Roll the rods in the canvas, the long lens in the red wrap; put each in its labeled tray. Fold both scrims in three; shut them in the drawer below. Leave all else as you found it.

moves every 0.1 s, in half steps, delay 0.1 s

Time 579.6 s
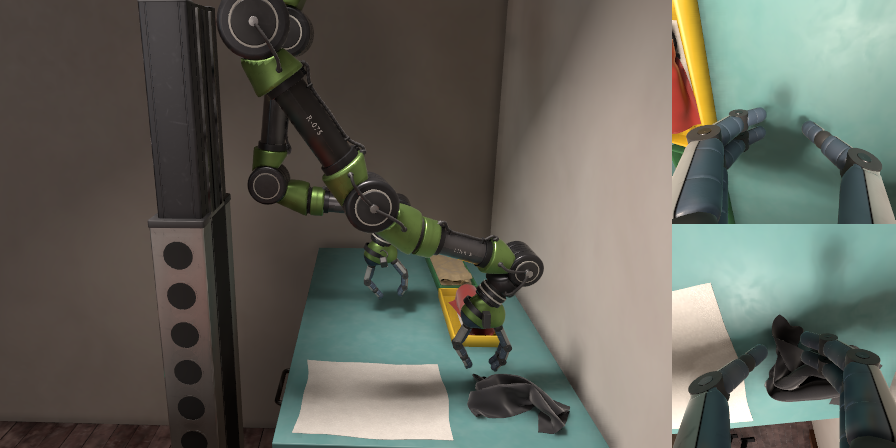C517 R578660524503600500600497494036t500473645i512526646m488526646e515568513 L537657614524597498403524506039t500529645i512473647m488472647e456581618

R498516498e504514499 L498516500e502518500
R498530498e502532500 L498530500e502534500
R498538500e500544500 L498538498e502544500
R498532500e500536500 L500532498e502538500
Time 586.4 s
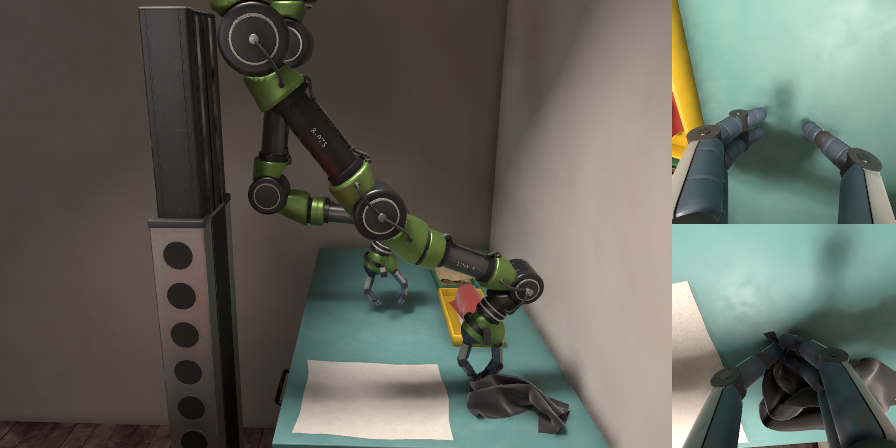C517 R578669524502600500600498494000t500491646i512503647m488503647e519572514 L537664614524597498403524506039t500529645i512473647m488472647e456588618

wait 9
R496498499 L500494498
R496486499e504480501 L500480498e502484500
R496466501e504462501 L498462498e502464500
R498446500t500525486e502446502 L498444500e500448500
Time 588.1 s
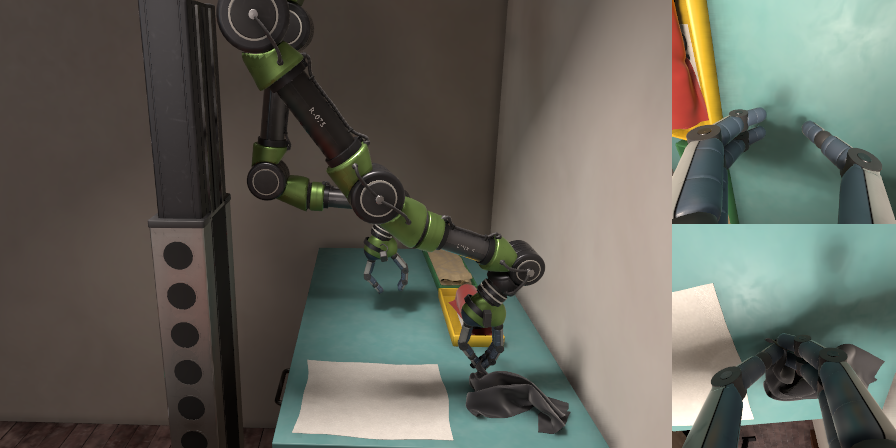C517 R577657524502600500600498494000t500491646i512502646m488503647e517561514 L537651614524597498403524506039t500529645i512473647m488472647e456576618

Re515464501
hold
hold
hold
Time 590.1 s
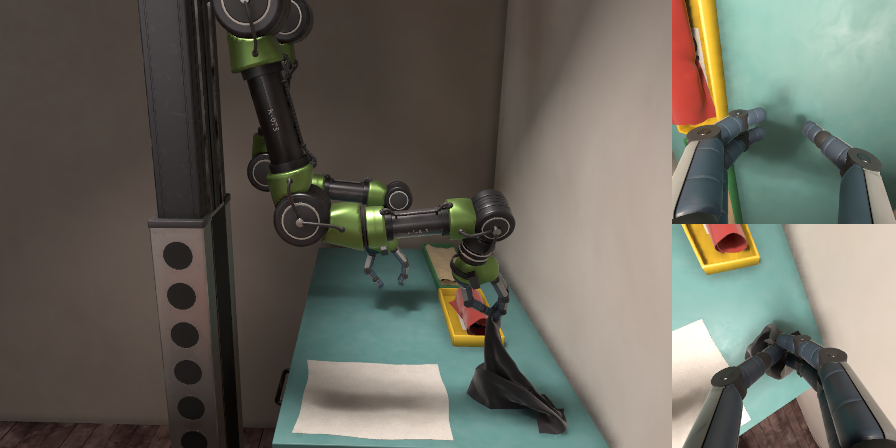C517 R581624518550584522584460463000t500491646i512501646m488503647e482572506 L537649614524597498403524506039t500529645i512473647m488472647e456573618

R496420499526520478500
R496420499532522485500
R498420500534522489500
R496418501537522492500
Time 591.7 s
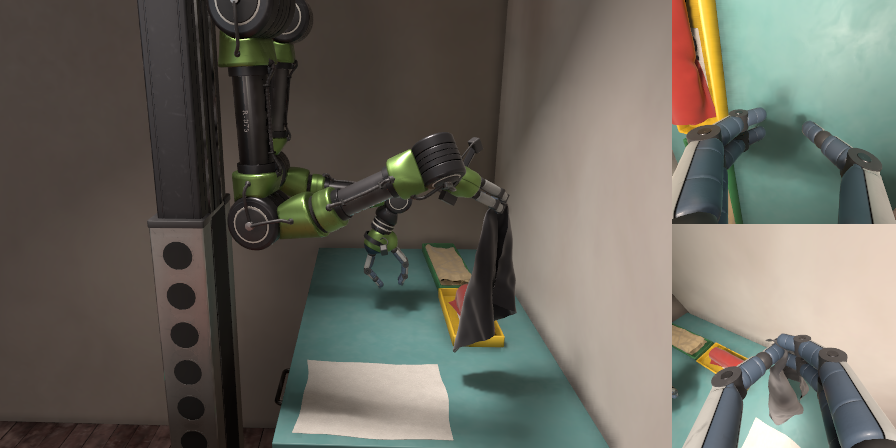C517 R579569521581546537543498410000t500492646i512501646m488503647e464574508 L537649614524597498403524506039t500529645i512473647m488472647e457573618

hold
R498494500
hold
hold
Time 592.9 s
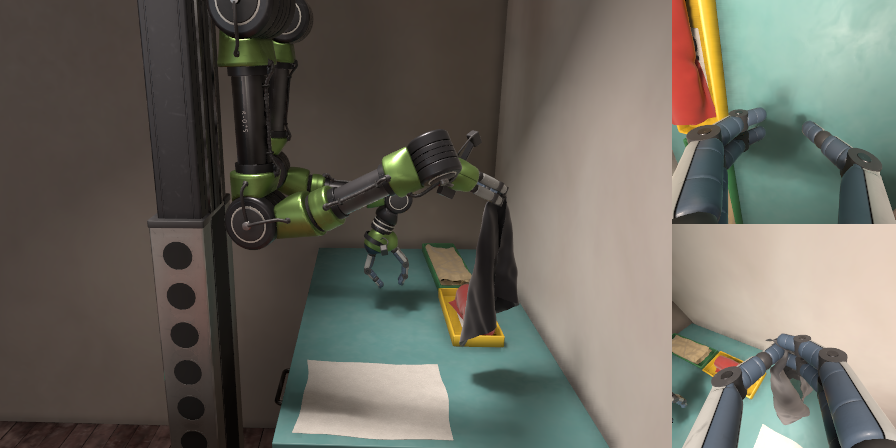C517 R579567521581544537542500409000t500492646i512501646m488503647e464574508 L537649614524597498403524506039t500529645i512473647m488472647e457573618

hold
hold
hold
hold
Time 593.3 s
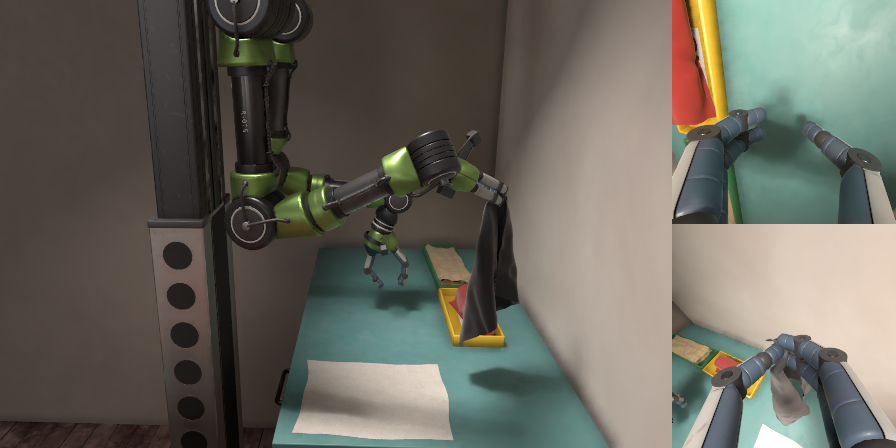C517 R579567521581544537542500409000t500492646i512501646m488503647e464574508 L537649614524597498403524506039t500529645i512473647m488472647e457573618

hold
hold
hold
hold
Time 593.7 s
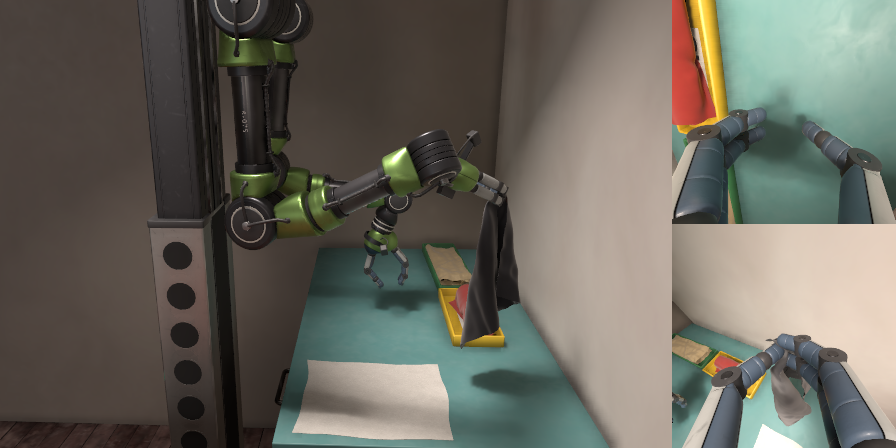C517 R579567521581544537542500409000t500492646i512501646m488503647e464574508 L537649614524597498403524506039t500529645i512473647m488472647e457573618

hold
hold
hold
hold
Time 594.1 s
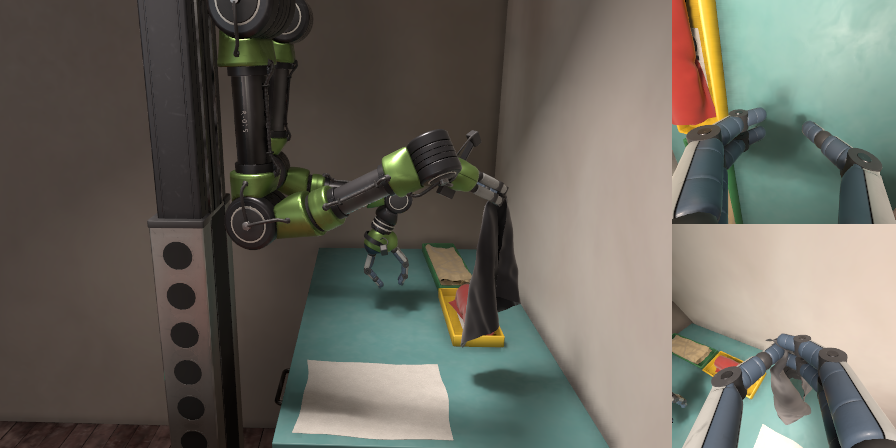C517 R579567521581544537542500409000t500492646i512501646m488503647e464574508 L537649614524597498403524506039t500529645i512473647m488472647e457573618

hold
hold
hold
hold
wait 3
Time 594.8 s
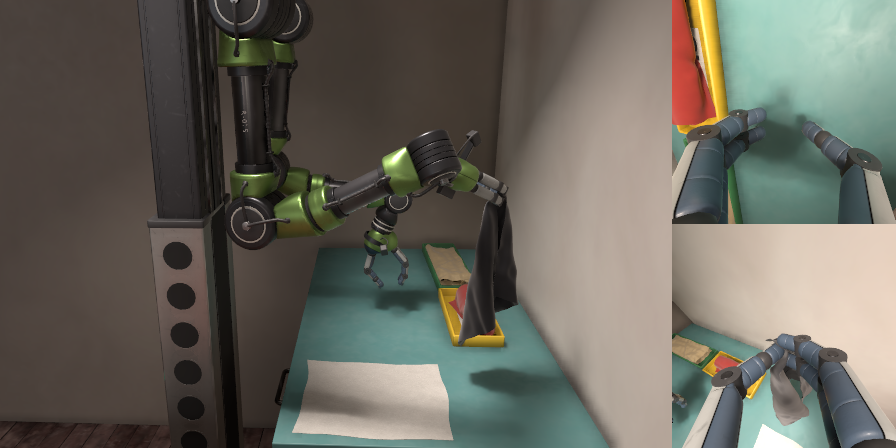C517 R579567521581544537542500409000t500492646i512501646m488503647e464574508 L537649614524597498403524506039t500529645i512473647m488472647e457573618

hold
hold
hold
hold
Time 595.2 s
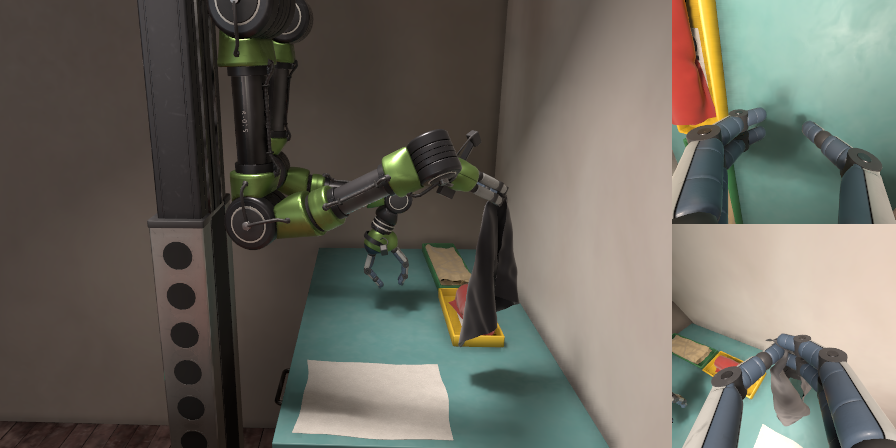C517 R579567521581544537542500409000t500492646i512501646m488503647e464574508 L537649614524597498403524506039t500529645i512473647m488472647e457573618

hold
hold
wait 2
B498500500
B489499500
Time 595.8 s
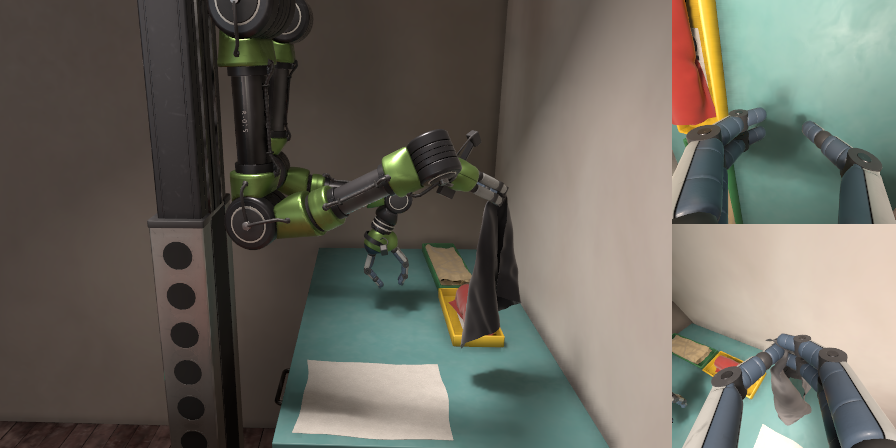C517 R579567521581544537542500409000t500492646i512501646m488503647e463574508 L537649614524597498403524506039t500529645i512473647m488472647e456573618

B474498500
B459497499
B448496499
B442495499
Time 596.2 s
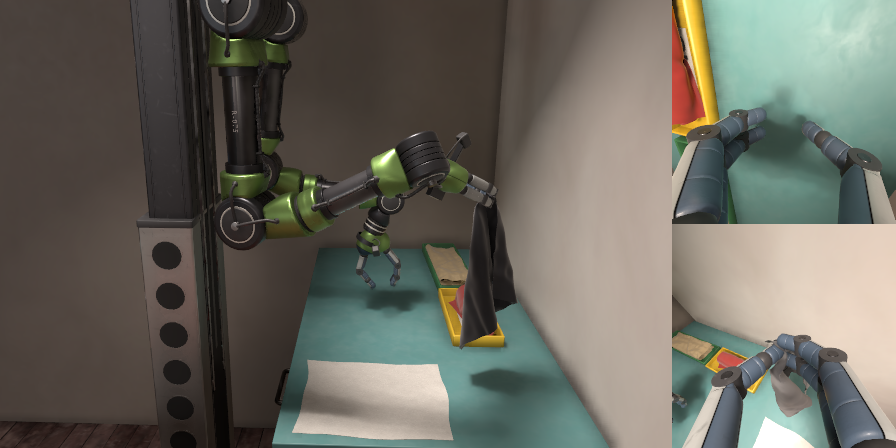C517 R568567521581545537542500409000t500492646i512501646m488503647e447574508 L526650613523597498403523506039t500529645i512473647m488472647e440573618

B440495500
B443496500
B450496500
B462497499
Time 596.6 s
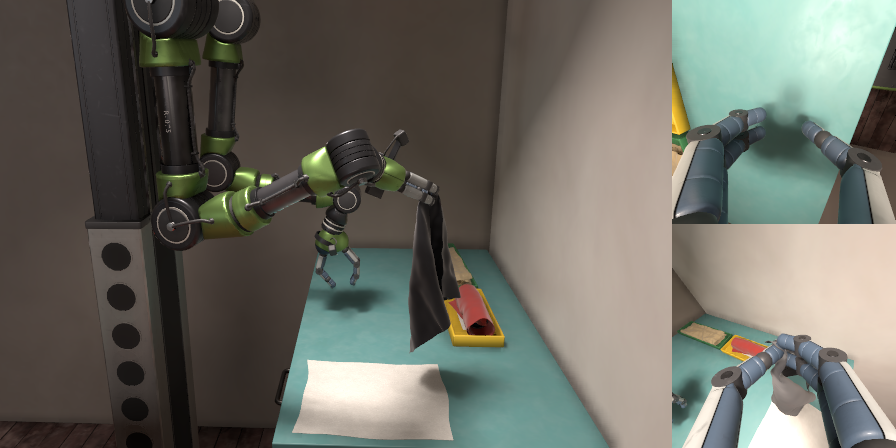C517 R540566520582544537542500409000t500492646i512501646m488503647e424574507 L499649613524597498403524506039t500529645i512473647m488472647e417573618

B477498499
L506502501
hold
hold
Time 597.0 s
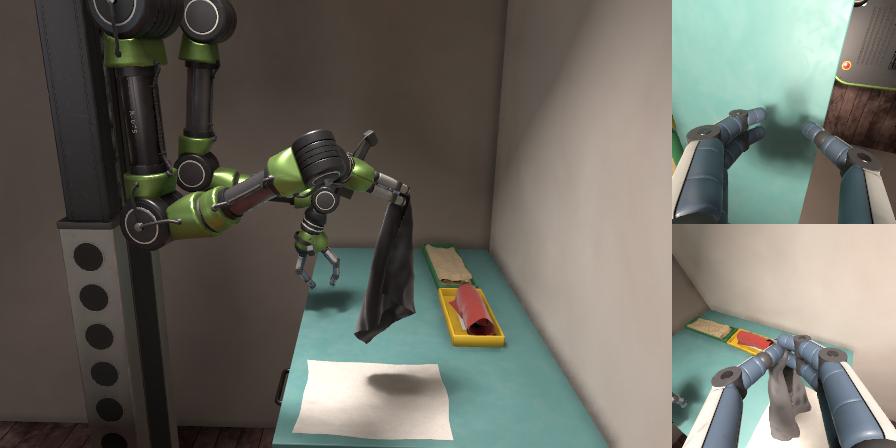C517 R532566520582544537541500409000t500492646i512501646m488503647e418574507 L491649612524597498403524506039t500529645i512473647m488472647e412573618

hold
hold
hold
hold
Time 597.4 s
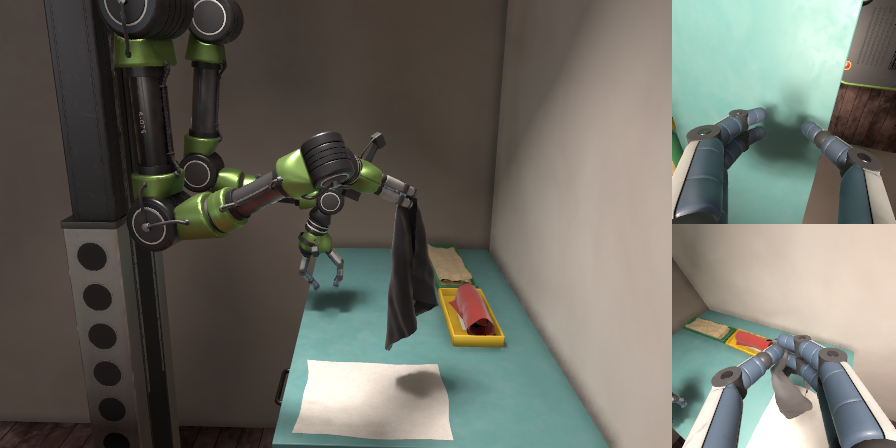C517 R534567520582544537541500409000t500492646i512501646m488503647e418574507 L493649613524597498403524506039t500529645i512473647m488472647e412573618

hold
hold
hold
hold
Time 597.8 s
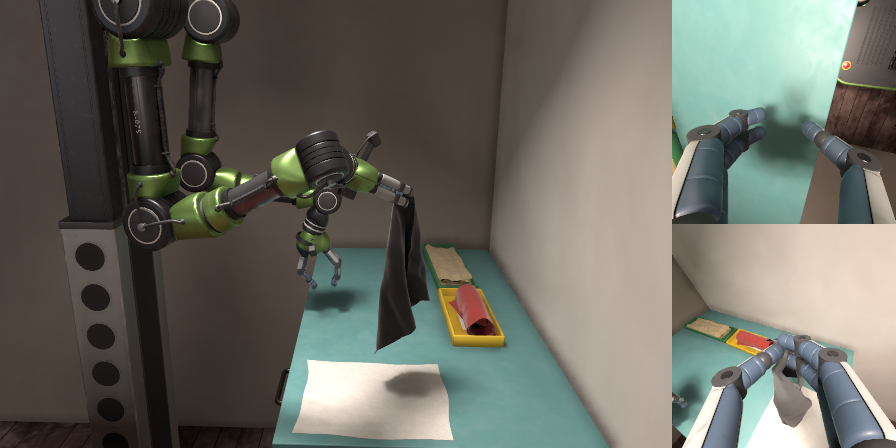C517 R533567520582544537541500409000t500492646i512501646m488503647e418574507 L492649613524597498403524506039t500529645i512473647m488472647e412573618

hold
hold
hold
hold
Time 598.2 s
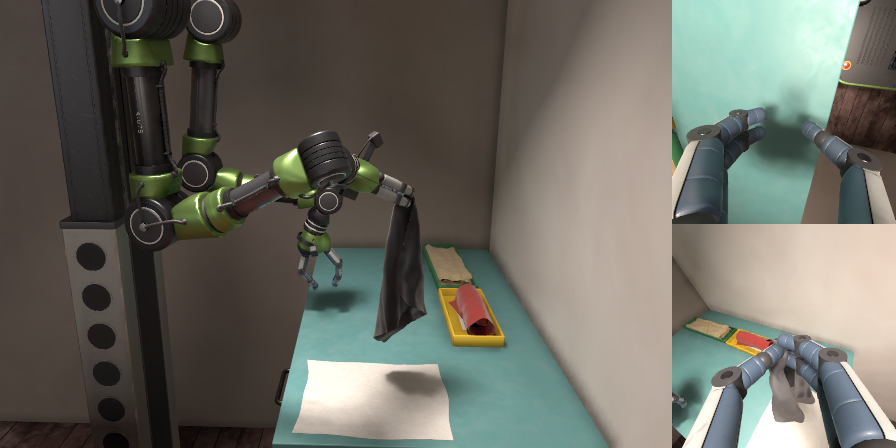C517 R533567520582544537541500409000t500492646i512501646m488503647e418574507 L492649613524597498403524506039t500529645i512473647m488472647e412573618

hold
hold
hold
hold
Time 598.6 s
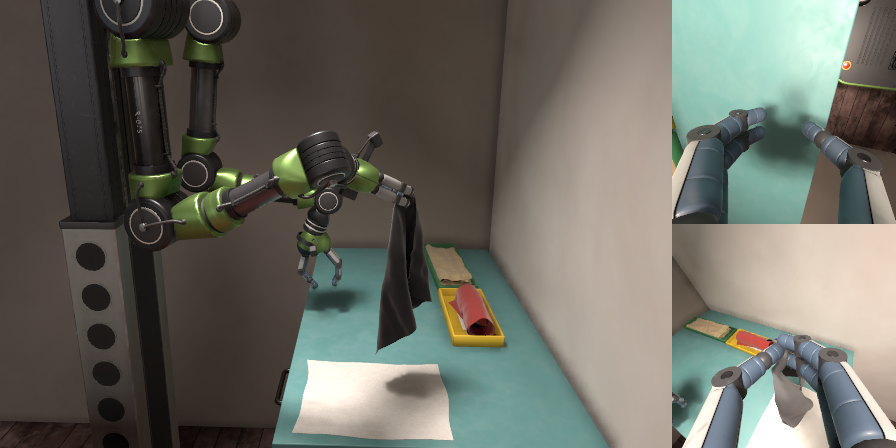C517 R533567520582544537541500409000t500492646i512501646m488503647e418574507 L492649613524597498403524506039t500529645i512473647m488472647e412573618

hold
hold
hold
hold
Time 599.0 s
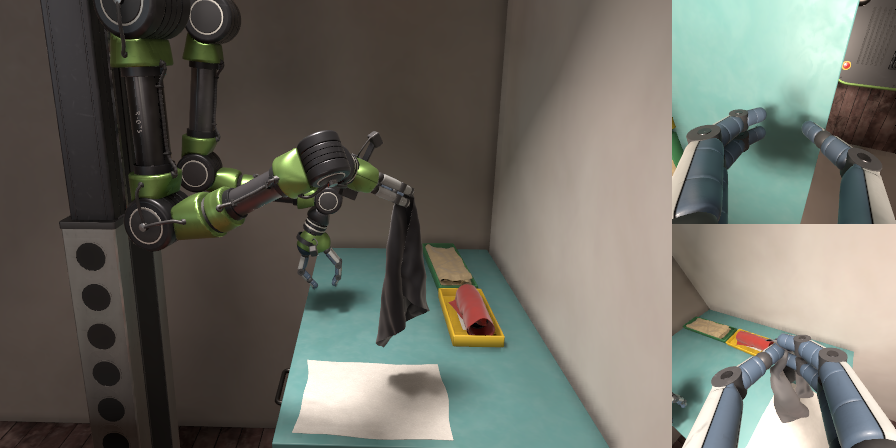C517 R533567520582544537541500409000t500492646i512501646m488503647e418574507 L492649613524597498403524506039t500529645i512473647m488472647e412573618

hold
hold
hold
hold
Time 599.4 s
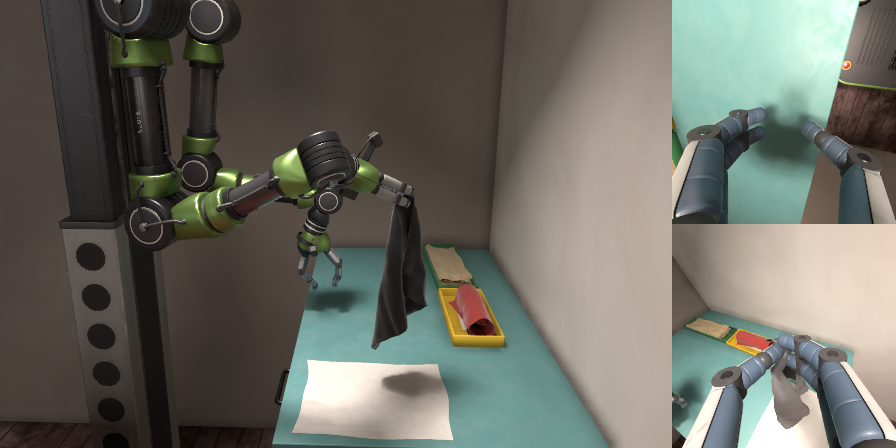C517 R533567520582544537541500409000t500492646i512501646m488503647e418574507 L492649613524597498403524506039t500529645i512473647m488472647e412573618

hold
hold
hold
hold
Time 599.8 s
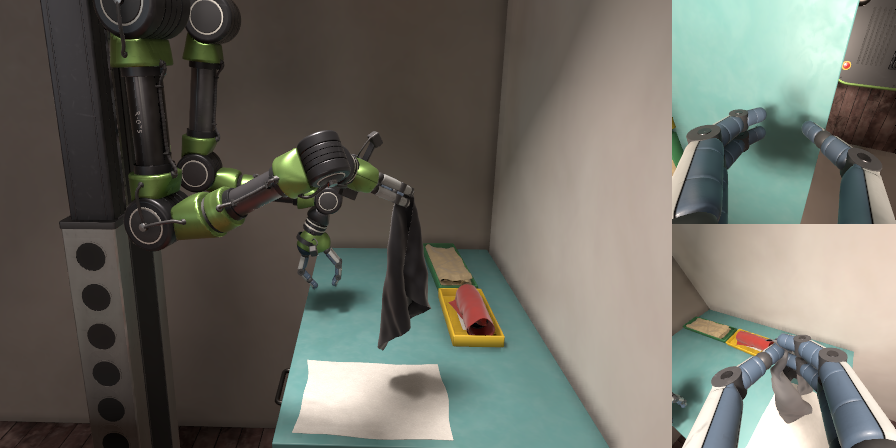C517 R533567520582544537541500409000t500492646i512501646m488503647e418574507 L492649613524597498403524506039t500529645i512473647m488472647e412573618

hold
hold
hold
hold
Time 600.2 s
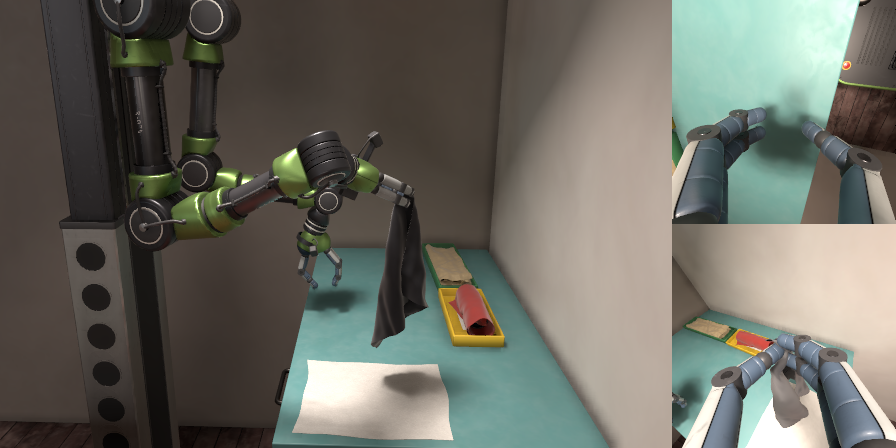C517 R533567520582544537541500409000t500492646i512501646m488503647e418574507 L492649613524597498403524506039t500529645i512473647m488472647e412573618

hold
hold
hold
hold
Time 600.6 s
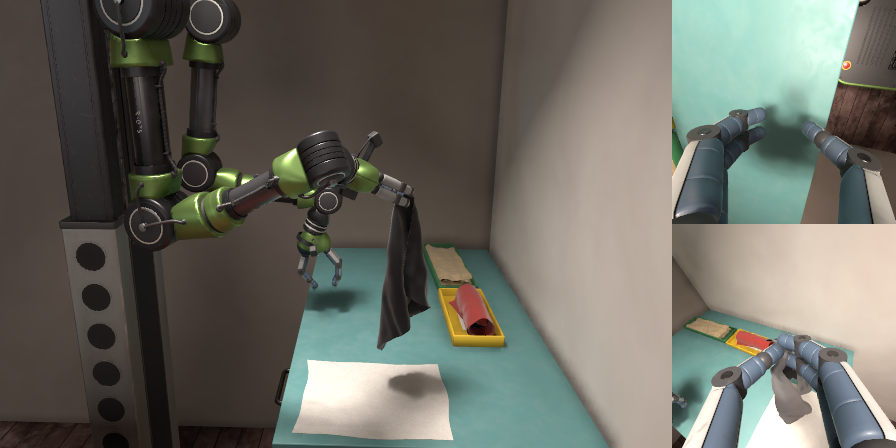C517 R533567520582544537541500409000t500492646i512501646m488503647e418574507 L492649613524597498403524506039t500529645i512473647m488472647e412573618

hold
hold
hold
hold
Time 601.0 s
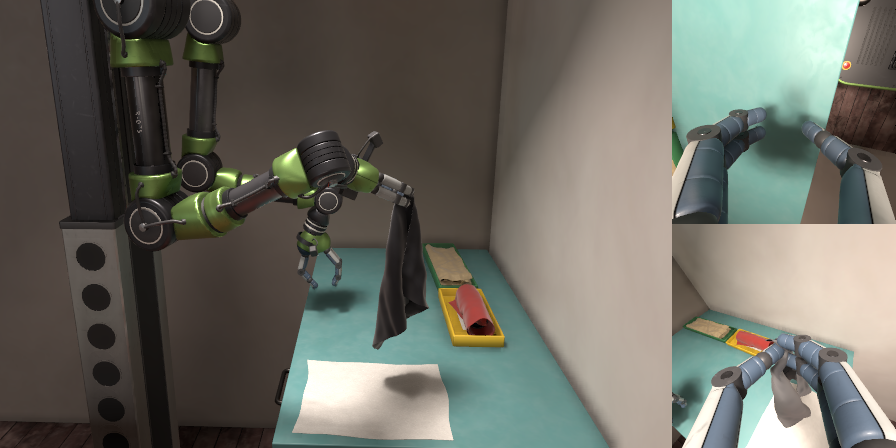C517 R533567520582544537541500409000t500492646i512501646m488503647e418574507 L492649613524597498403524506039t500529645i512473647m488472647e412573618

hold
hold
hold
hold
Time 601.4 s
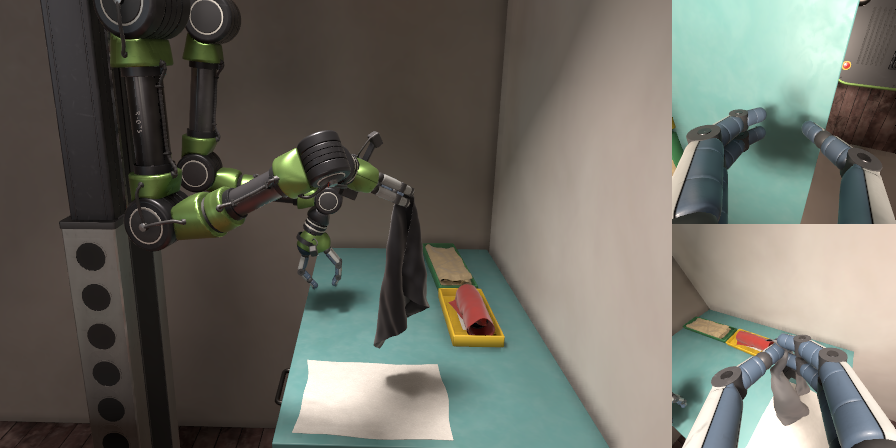C517 R533567520582544537541500409000t500492646i512501646m488503647e418574507 L492649613524597498403524506039t500529645i512473647m488472647e412573618

hold
hold
hold
hold
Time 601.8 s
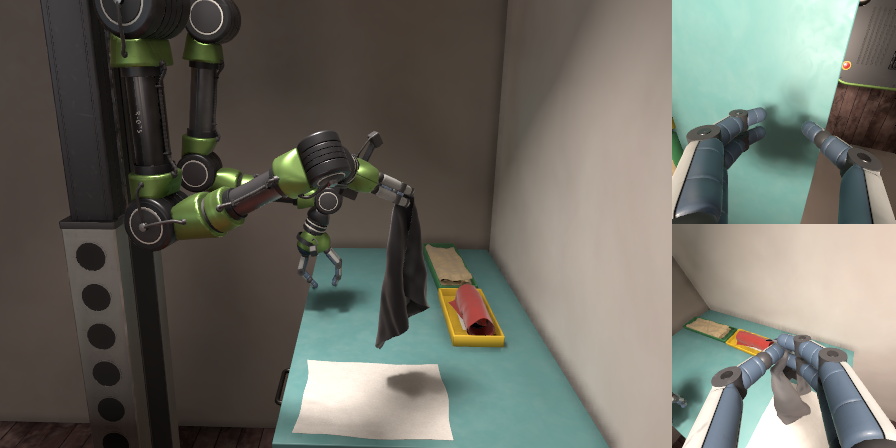C517 R533567520582544537541500409000t500492646i512501646m488503647e418574507 L492649613524597498403524506039t500529645i512473647m488472647e412573618

hold
hold
hold
hold
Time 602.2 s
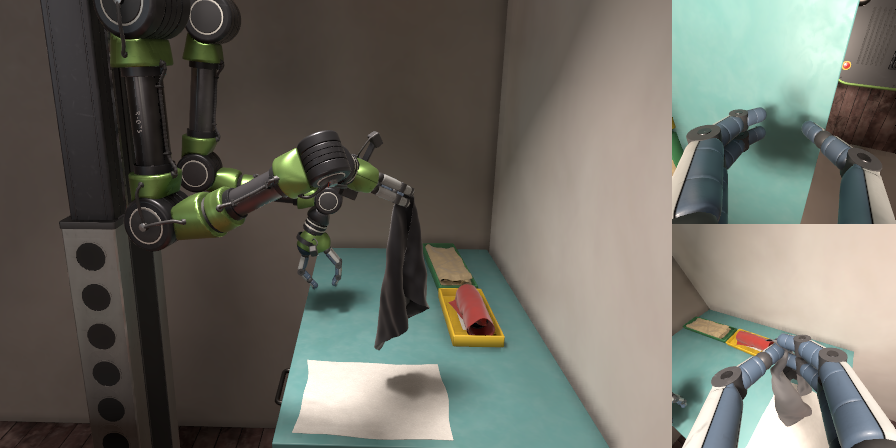C517 R533567520582544537541500409000t500492646i512501646m488503647e418574507 L492649613524597498403524506039t500529645i512473647m488472647e412573618

hold
hold
hold
hold
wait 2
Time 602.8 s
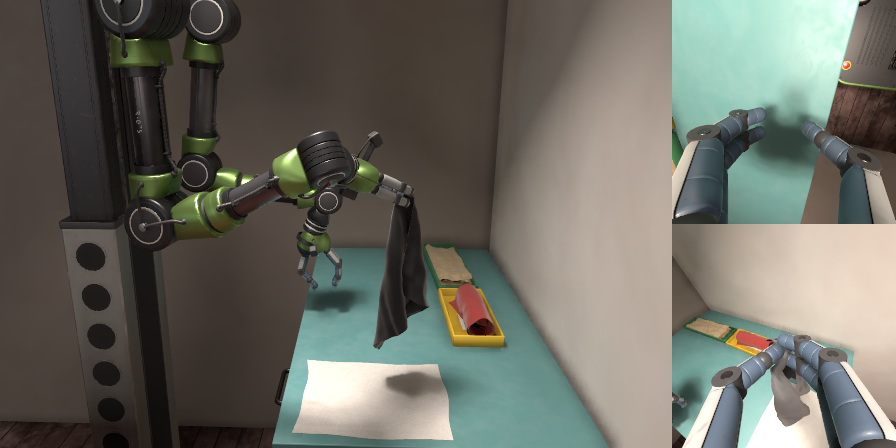C517 R533567520582544537541500409000t500492646i512501646m488503647e418574507 L492649613524597498403524506039t500529645i512473647m488472647e412573618

hold
hold
R499498506500502500500 L499498496497496497500t500503500i500497500m500497500
R501498512500504500500 L503494493493492495500t500508500i500492500m500492500
R505496523500508500500 L505492487486484491500
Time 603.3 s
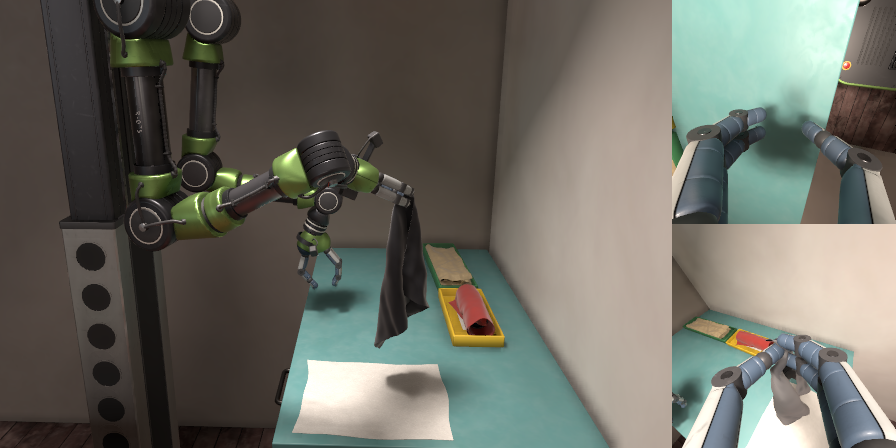C517 R533567520582544537541500409000t500492646i512501646m488503647e418574507 L492649612525597498403525505042t500530645i512471647m488471647e411573618

R507496533500512500500 L508488480479478486500
R510494539500514500500 L509486476476474485500
R511494541500516500500 L509486474474472483500
R511494541500516500500 L509486474474472483500
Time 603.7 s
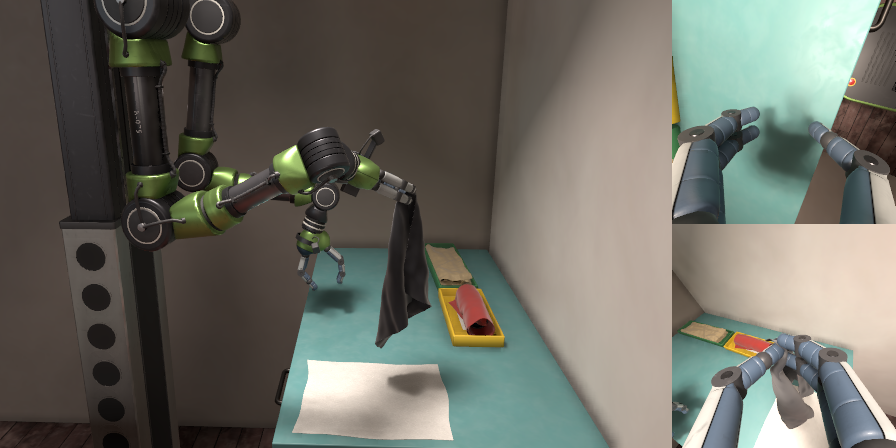C517 R535566526584545531535500406000t500492646i512501646m488503647e416574507 L494647609532594491405531490054t500536645i512465646m488465647e408572617

R511494541500516500500 L511486473474470483500
R511494541500514500500 L511486473474472483500
R511494541500514500500 L511486473474472483500
R511494541502514500500 L509486474474472483500
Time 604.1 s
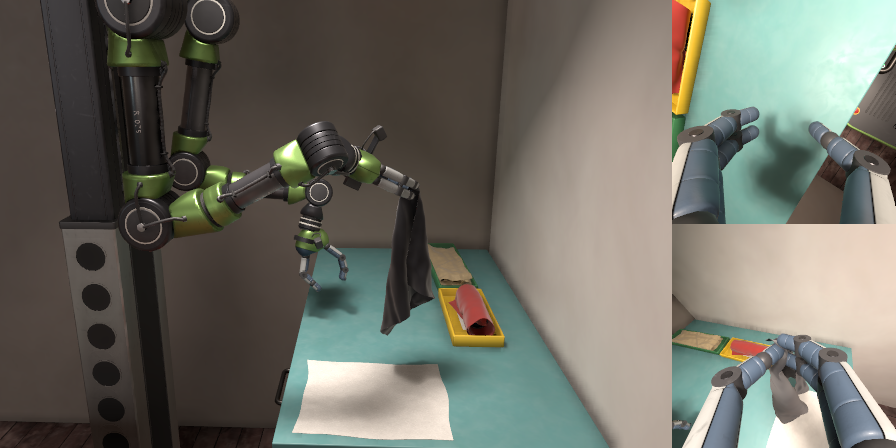C517 R538566532586545523526500403000t500492646i512501646m488503647e415574507 L496645604543589483412537469054t500536645i512465646m488465647e403571616

R511494541502516500500 L509486474474472483500
R511494541500516500500 L508486472473472481500
R511494541500516500500 L508488472473472481500
R511494541500514500500 L508486472473470481500
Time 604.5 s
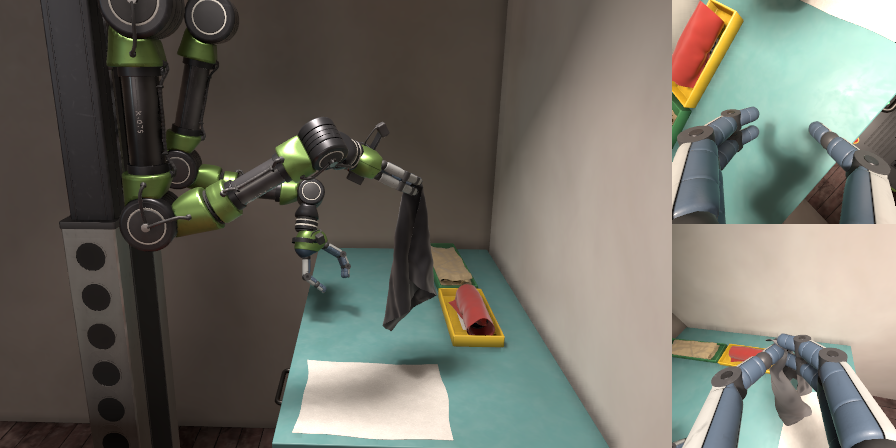C517 R540565539588545515517500401000t500492646i512501646m488503647e415574506 L499643599555581479423539450054t500536645i512465646m488465647e397569615

R511494541500514500500 L510486471472470483500
R511494541500514500500 L510486471472472483500
R511494543500516500500 L510488471474472483500
R511494543500516500500 L510488471473472481500
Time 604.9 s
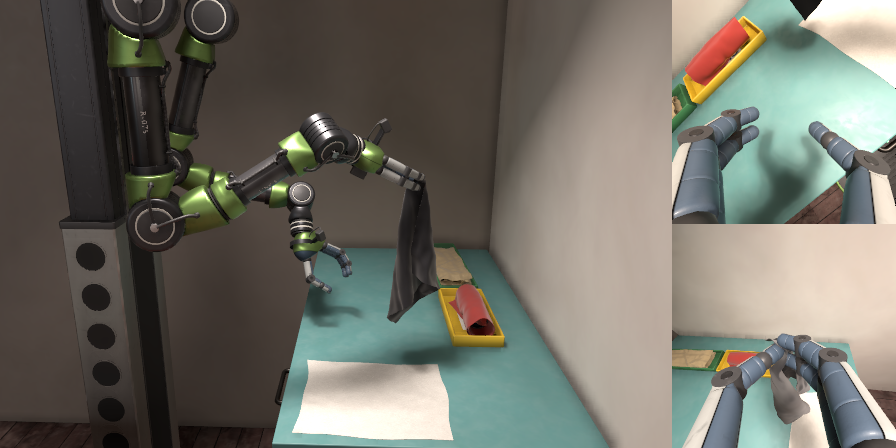C517 R542564546589546508509500400000t500492646i512501646m488503647e418574506 L501640594566572477437536432054t500536645i512465646m488465647e393568615

R511494543500514500500 L508486472473472481500
R511494541500514500500 L508486472474472483500
R511494541502514500500 L510486471474472483500
R513494540500516500500 L510488471474472483500
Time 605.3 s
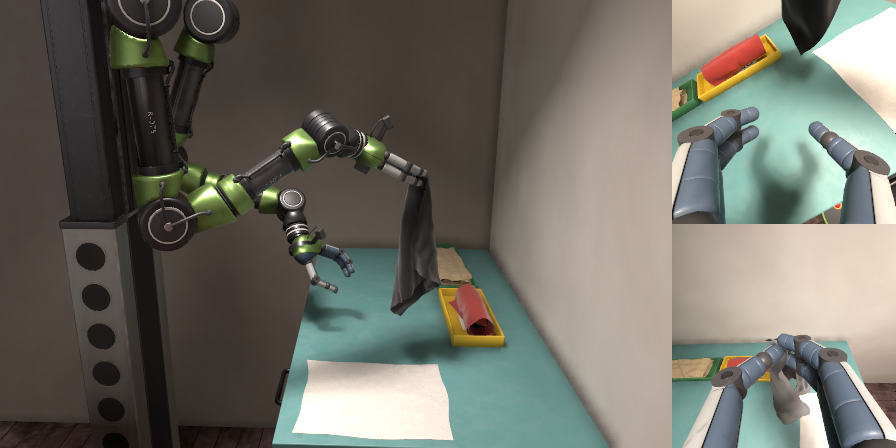C517 R545564553589546500500500400000t500492646i512501646m488503647e422574508 L503638589576561479453531417054t500536645i512465646m488465647e389566618

R513494540500516500500 L510488471473472481500
R513494540500514500500 L510486471473472481500
R513494540500514500500 L508486470474472483500
R511494541500514502500 L510486469474472483500
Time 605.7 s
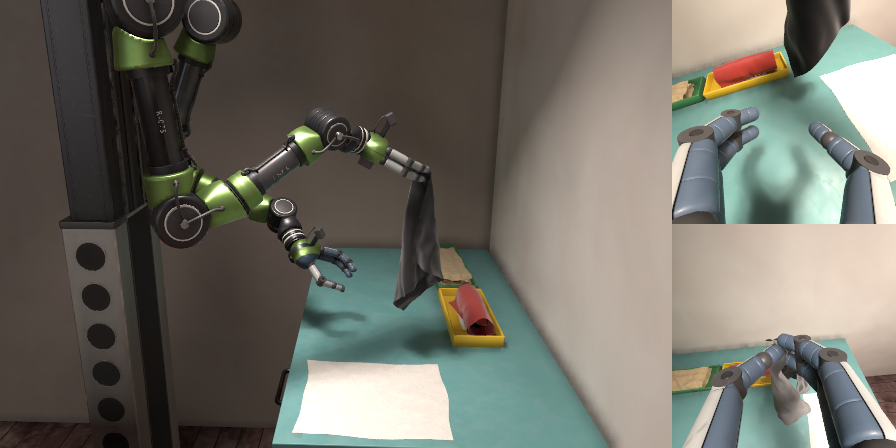C517 R547563559588546492491500400000t500492646i512501646m488503647e427573511 L506635585585550484470521407054t500536645i512465646m488465647e388565625

R511494541500514502500 L508488470474472483500
R510494537502514500500 L509488474476474485500
R509496533500512500500 L508488478479478486500
R508494529500510500500 L508490480481480488500
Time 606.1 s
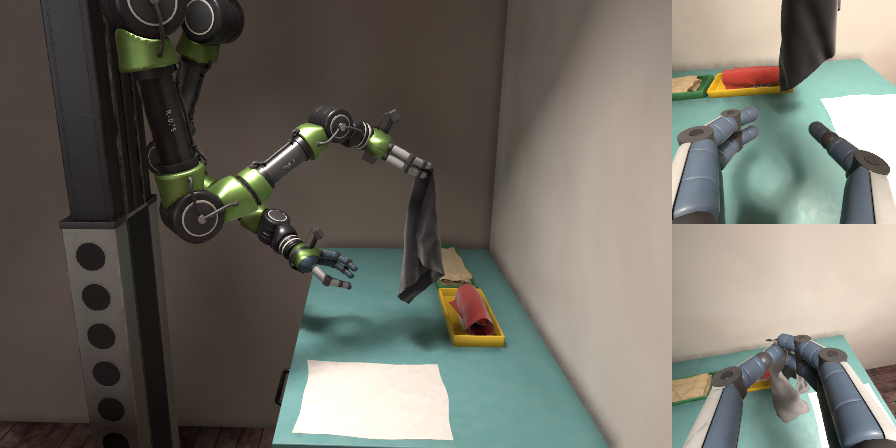C517 R550562566587547484482500402000t500492646i512501646m488503647e433573515 L508633580591541491487509401054t500536645i512465646m488465647e392566633

R507496523500508500500 L506492482485484489500
R504496518500508500500 L503496485488486492500
L500498492
R499498504
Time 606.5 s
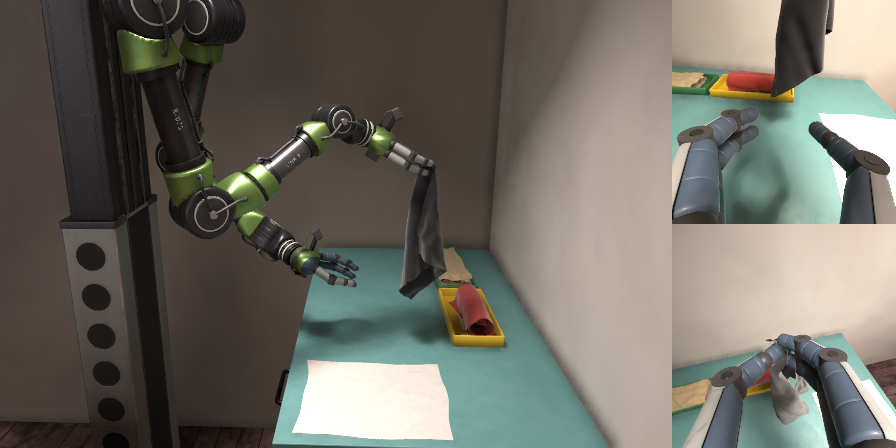C517 R551562570586547480477500403000t500492646i512501646m488502647e435572518 L509632577594535497496501400054t500536645i512465646m488465647e396567637

hold
hold
hold
hold
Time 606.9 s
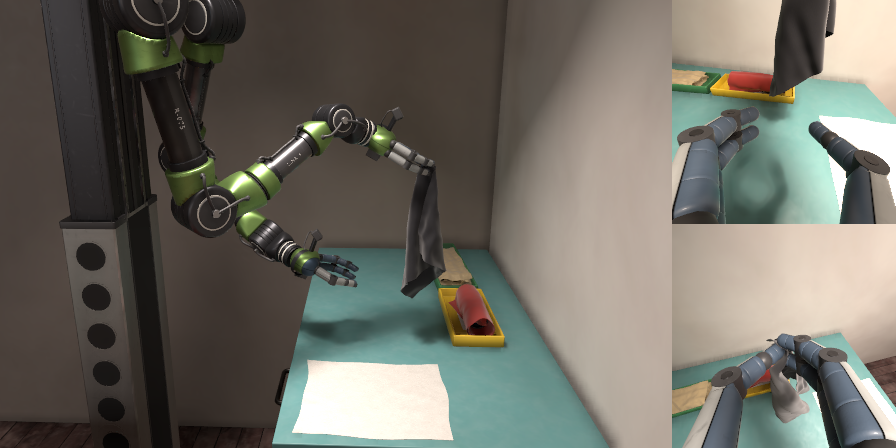C517 R551562570586547479477500403000t500492646i512501646m488502647e436572518 L509632577594534498497500400054t500536645i512465646m488465647e396567637

hold
hold
hold
hold
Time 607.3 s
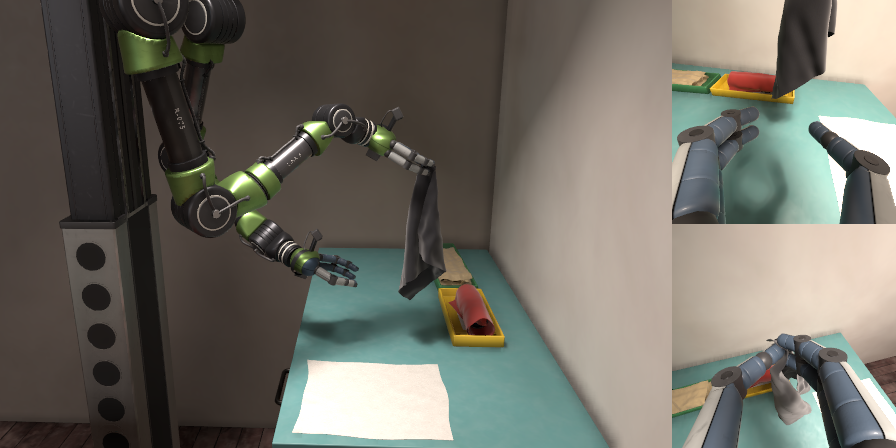C517 R551562570586547479477500403000t500492646i512501646m488502647e436572518 L509632577594534497497500400054t500536645i512465646m488465647e396567637

L495498497
hold
hold
hold
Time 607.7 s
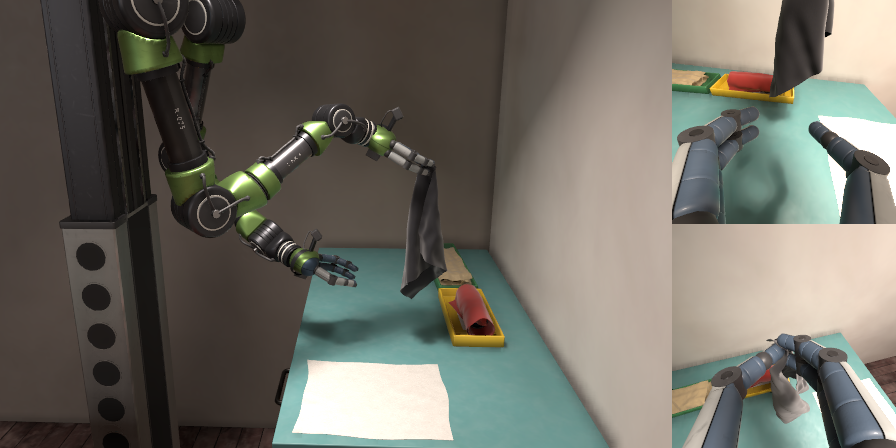C517 R551562570586547479477500403000t500492646i512501646m488502647e436572518 L509632577594534497497500400054t500536645i512465646m488465647e397567637

hold
hold
hold
hold
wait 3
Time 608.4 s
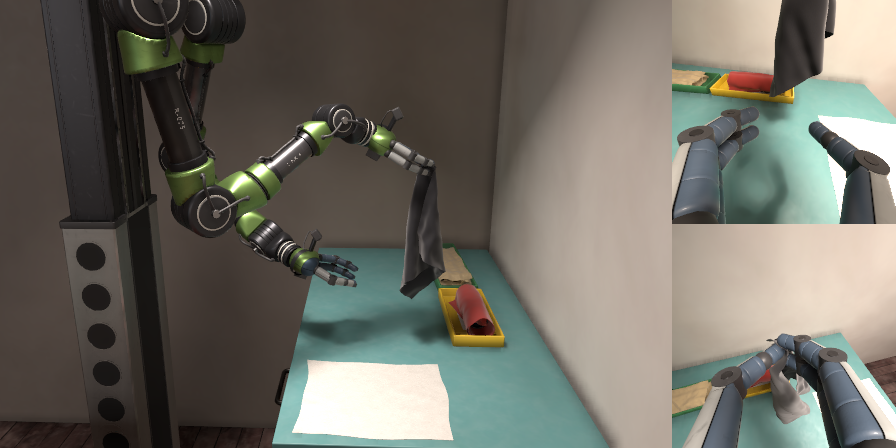C517 R551562570586547479477500403000t500492646i512501646m488502647e436572518 L509632577594534497497500400054t500536645i512465646m488465647e397567637

hold
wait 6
R498498498502502500500 L501504496503498503500
R498498498502504500500 L507510492505496505500
R498498498500510500500 L516518486508494510500
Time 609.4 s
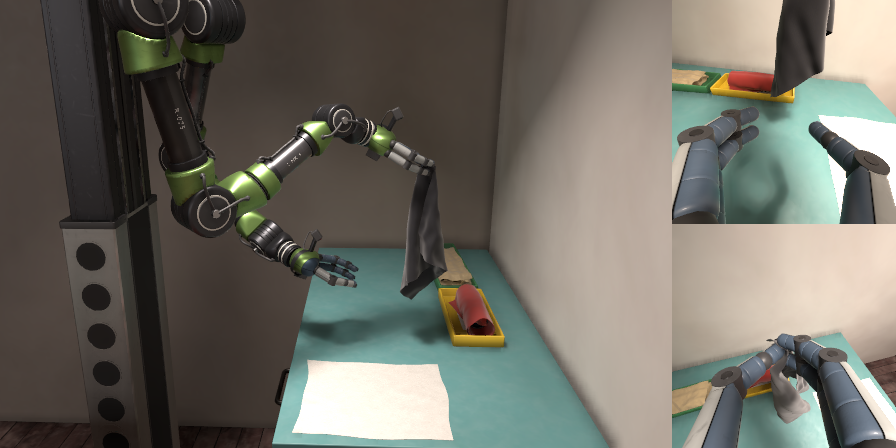C517 R551562570586547479476500403000t500492646i512501646m488502647e436572518 L509633577593536499498501400054t500536645i512465646m488465647e397567637

R498498500500514500500 L524524480511492514500
R498500500500516500500 L528526478514490516500
R498500500500516500500 L530524477514486516500
R498498500500516500500 L528520478513484514500
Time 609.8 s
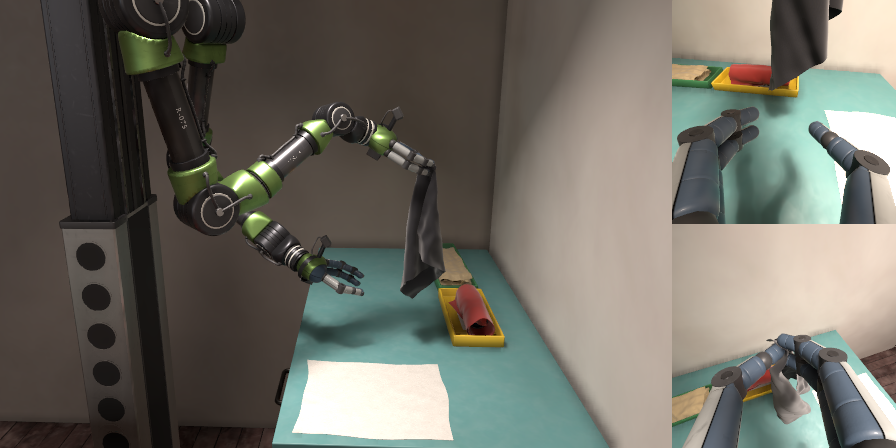C517 R551562570584547472468500405000t500492646i512501646m488502647e437571520 L514637574590543507503508400054t500536645i512465646m488465647e404569634

R498498498500516500500 L528512478512482510500
R498498498500518500500 L526506478512480508500
R498498500500518500500 L524500480511478506500
R498498500500516500500 L524492480509476504500
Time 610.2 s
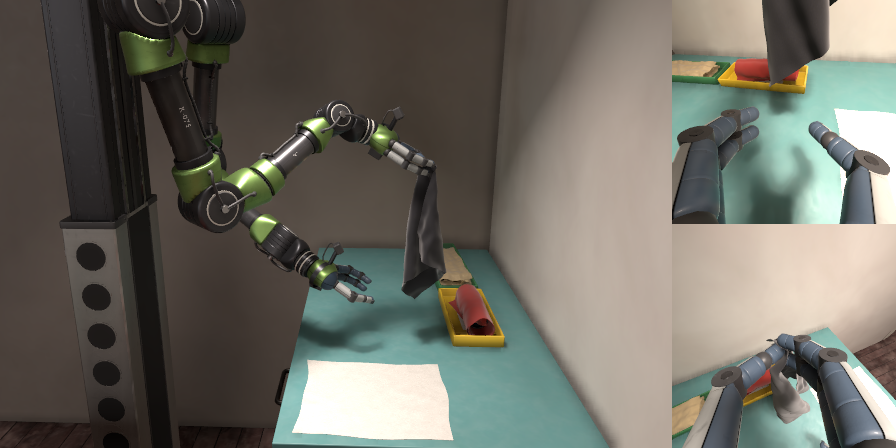C517 R551562570580547464459500409000t500492646i512501646m488502647e439570523 L519639571586546520514515402054t500536645i512465646m488465647e412572630

R498498500500516500500 L523488481506476501500
R498498500500516500500 L522480479506474499500
R498500500500518500500 L520476477503474497500
R498498500500518498500 L518470478503472495500
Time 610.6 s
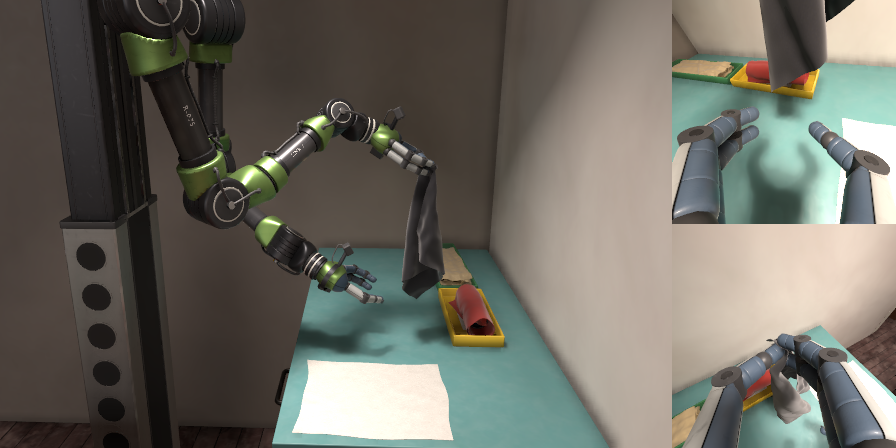C517 R551562570576547456450500413000t500492646i512501646m488502647e441569526 L523636568582546534528519406054t500536645i512465646m488465647e419573625

R498498500500516498500 L515464476500472492500
R498498500502516500500 L511458475499472488500
R498498500502516500500 L508456472497470486500
R498498500500518500500 L504452471495470485500
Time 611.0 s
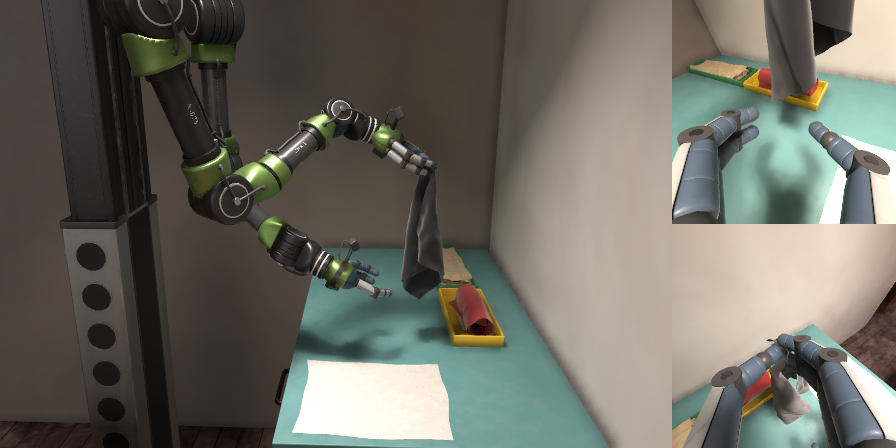C517 R552562570572547449442500418000t500492646i512501646m488502647e443568529 L525630564578541547544517412054t500536645i512465646m488465647e425574618

R498498498500516500500 L502446469492470483500
R498500498500516500500 L497444468490470482500
R498498500500516500500 L495442466488472482500
R498500500500514500500 L492450471490476484500
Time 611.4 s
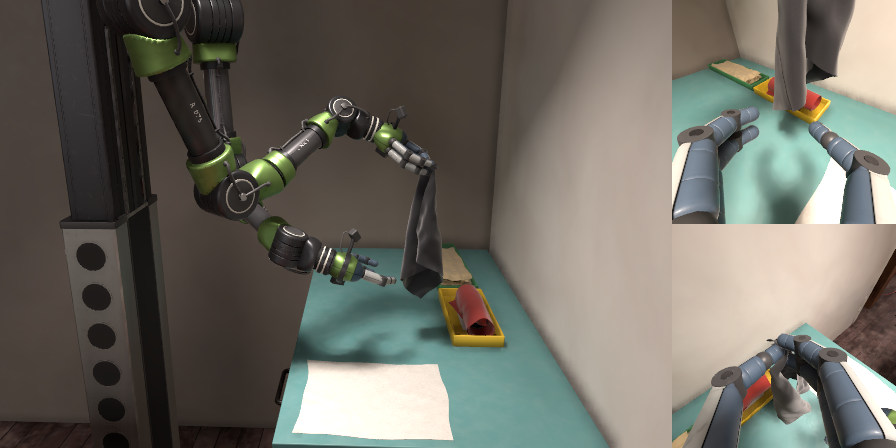C517 R552562570567547442435500424000t500492646i512501646m488502647e445567532 L525621559573537558560507420054t500536645i512465646m488465647e430574611

R498498500500510500500 L493462477493482485500
L493478487
hold
L498496498500498498500
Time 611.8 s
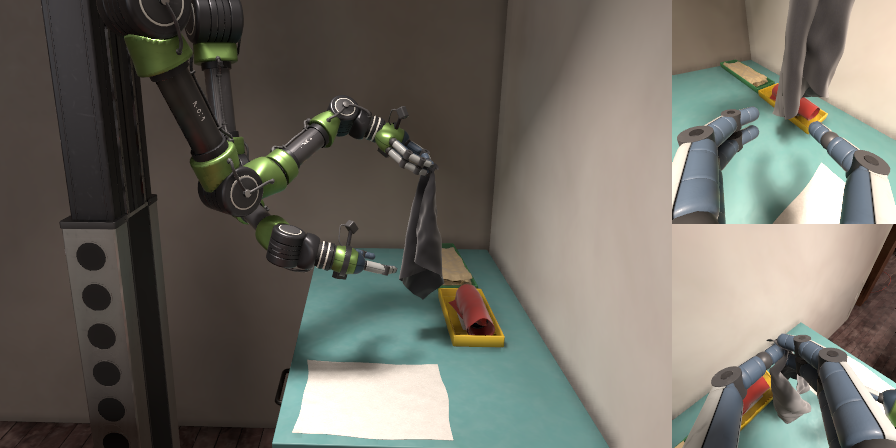C517 R552562570564547440431500427000t500492646i512501646m488502647e446566533 L525616557570534562566500425054t500536645i512465646m488465647e432573607

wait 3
L498498498
hold
hold
R497500505 L503498503t500498500i500502500m500502500
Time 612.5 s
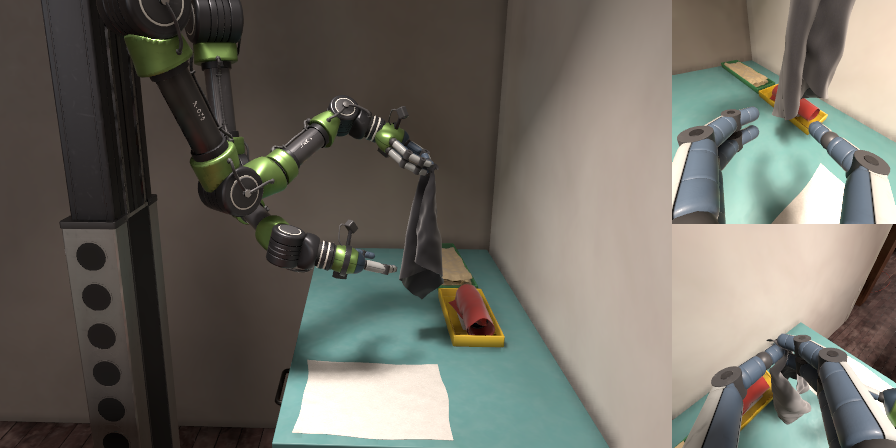C517 R552562570564547440432500427000t500492646i512501646m488502647e446566533 L525616557570534563566500425054t500536645i512465646m488465647e432573607

R498502509 L508496507t500492499i500506499m500506499
R498504519 L517492513500502500500t500497500i500503500m500503500
R500506527 L522488518t500491499i500507499m500508499
R500508531 L527486521t500503501i500498501m500499501
